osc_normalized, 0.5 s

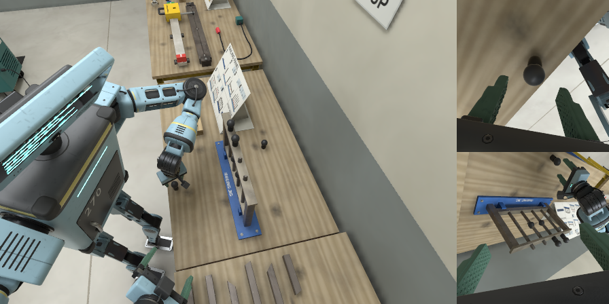R 409 -192 381, -3 76 -65, -85 32 42, 110. L 240 188 94, -14 15 -98, -72 -70 0, 60. Base. Camera 578 -290 1088, -11 56 -82, 98 20 0

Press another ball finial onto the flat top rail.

[0.000, 0.000, 0.000, 0.000, 0.000, 0.000, -1.00, -0.009, -0.006, -0.009, 0.000, 0.000, 0.000, -0.09, 0.000, 0.000, 0.000]
